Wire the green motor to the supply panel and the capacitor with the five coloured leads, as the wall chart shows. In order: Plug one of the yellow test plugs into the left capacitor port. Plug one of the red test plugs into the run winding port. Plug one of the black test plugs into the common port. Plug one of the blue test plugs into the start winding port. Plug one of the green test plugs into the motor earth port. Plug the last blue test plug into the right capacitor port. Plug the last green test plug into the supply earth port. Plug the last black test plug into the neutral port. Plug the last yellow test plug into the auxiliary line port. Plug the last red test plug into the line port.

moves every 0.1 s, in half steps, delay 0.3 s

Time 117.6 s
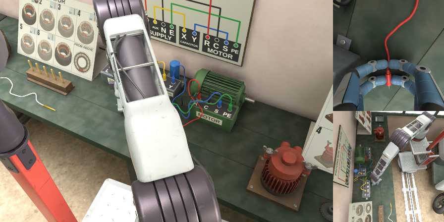C550 R459743460500600500502500400000t519493631i518506631m482510629r482489630e474605403

R500490500
R498476501501498497500
R497460504504494489500
R495452507510490479500
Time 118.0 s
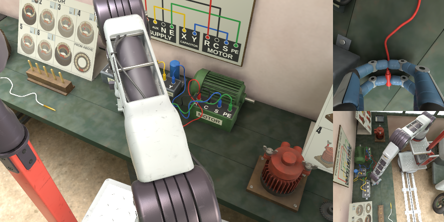C550 R459742460500600500502500400000t519493630i518505630m482510629r482489629e474605403

R490446512516486470500
R484442517521482462500
R477442525522478455500
R472444534524476450500
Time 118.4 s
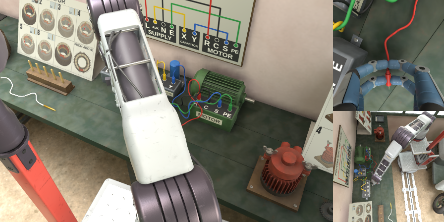C550 R458733461512599507508506401000t519493630i518505630m482510629r482489629e469598400

R467448541528476448500
R464454545528474448500
R462464548528474448500
R462472553528474448500
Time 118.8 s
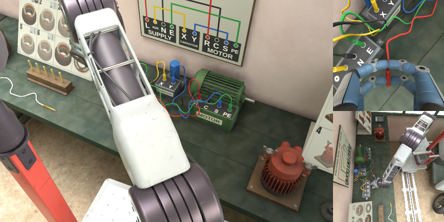C550 R454721468540588526527515405000t519493630i518505630m482510629r482489629e456597394

R462480553529476447500
R463484555529476447500
R467492555529474447500
R472498556528474448500
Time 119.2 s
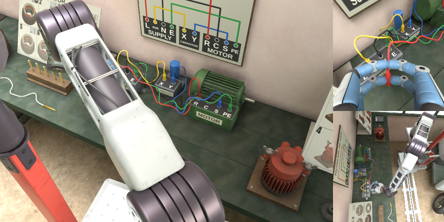C550 R447714479561563549550518415000t519493630i518505630m482510629r482489629e445608391

R480504553526476449500
R484506548525476452500
R491508540523478457500
R496510533521480462500
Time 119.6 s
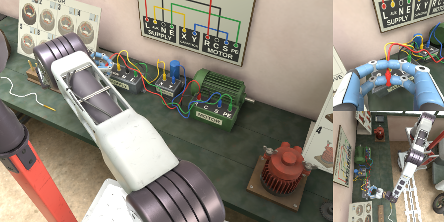C550 R442712491567529568568511428000t519493630i518505630m482510629r482489629e440630390

R506510530515486472500
R513512531508492485500
R513508527
R507506514
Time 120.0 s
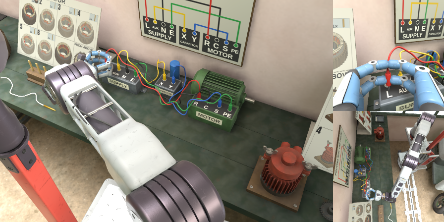C550 R441713498562503578579501438000t519494630i518505630m482510629r482489629e442648390

R502502504
hold
hold
hold
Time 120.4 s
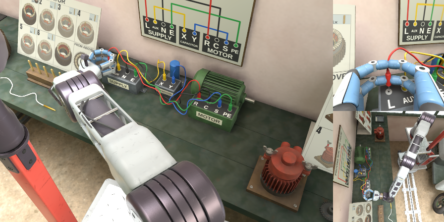C550 R442714502561501579579500439000t519494630i518505630m482510629r482489629e444654390

R501504502
R502510504
R501516502
R500518500
R499522498
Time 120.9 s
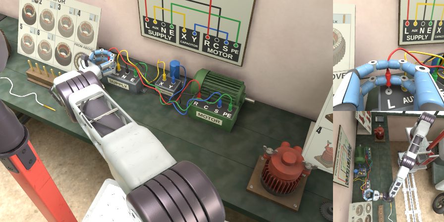C550 R443714502561501579579500439000t519494630i518505630m482510629r482489629e444655390

R499520498
R499524498
R499524498
R501520497
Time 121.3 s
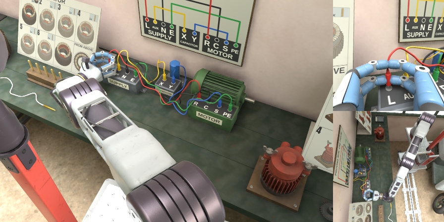C550 R443718502561500579579500439000t519494630i518505630m482510629r482489629e445660389

R501518497499498498500
hold
R501510497500500500500
hold
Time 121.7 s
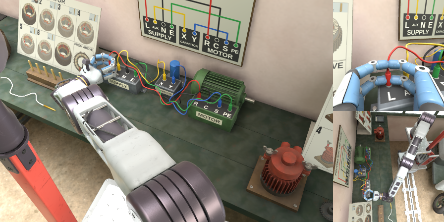C550 R442720502561500579579500439000t519494630i518505630m482510629r482489629e446664388

hold
hold
R501506497t500514489i500477481m500479485r500522485
R501502497t500506495i500489491m500488493r500513493
Rt500496499i500503498m500500499r500501499
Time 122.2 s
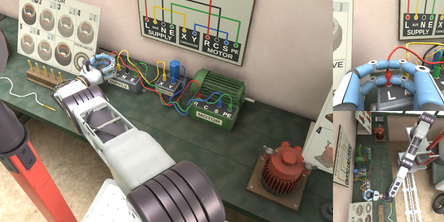C550 R442720502561500579579500439000t519494630i518505630m482510629r482489629e446664388

R498502496t500492501i500509500m500505502r500497501
R492502488t500492502i500510501m500505502r500497501
R482500478t500493502i500509501m500505502r500497501
R469496460t500498500i500503500m500502500
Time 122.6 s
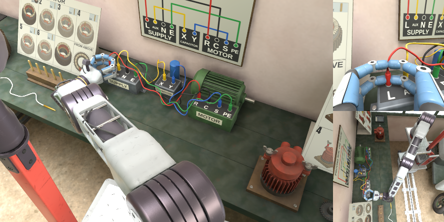C550 R442720502561500579579500439003t519490629i518509630m482512630r482487630e445663388

R463494449r500499500
R472494462t500501500m500499500r500501500
R490498485t500501500i500499500m500499500
hold
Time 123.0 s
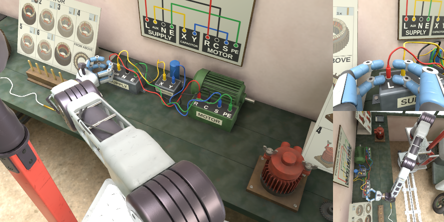C550 R437719495560500580580500440015t519484631i518516631m482515631r482485631e440657387

hold
hold
R486490480t500496500i500503500m500504500r500496500
R473476460t500493500i500507500m500507500r500492500
R465456444t500490500i500510500m500510500r500489500
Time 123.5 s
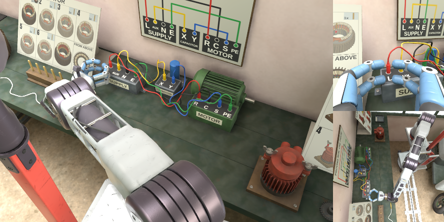C550 R436719493561500579579500439014t519485631i518515630m482514631r482486631e439656386

R472448440t500489501i500512500m500512500r500488500
R476438438t500489500i500512500m500512500r500488500
R482434442t500490503i500511503m500511503r500490503
R491434451i500507503
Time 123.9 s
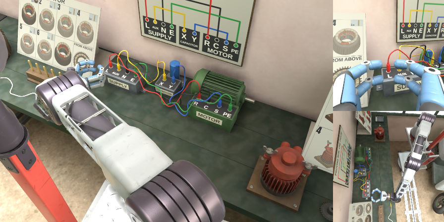C550 R430713484560500580580500440029t519477631i518522631m482522631r482478631e432642384

R495442460
R497464477
hold
R500500500
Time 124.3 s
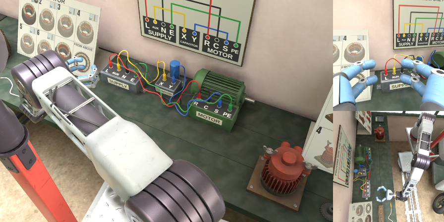C550 R427700473560500580580500440052t519466634i518534633m482534633r482466633e428624380

hold
hold
hold
hold
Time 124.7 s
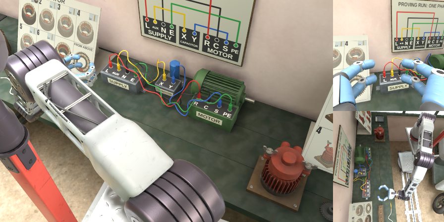C550 R427697471561500580580500439053t519465634i518534634m482534634r482466634e428622380

hold
hold
hold
hold
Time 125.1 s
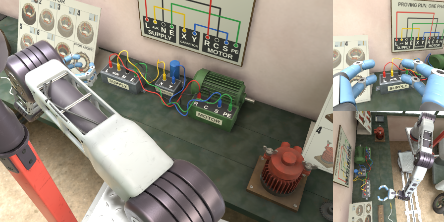C550 R427697471561500579579500439053t519465634i518534634m482534634r482466634e428622380

hold
hold
hold
hold
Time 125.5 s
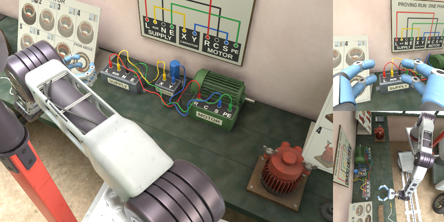C550 R427697471561500579579500439053t519465634i518534634m482534634r482466634e428622380

done
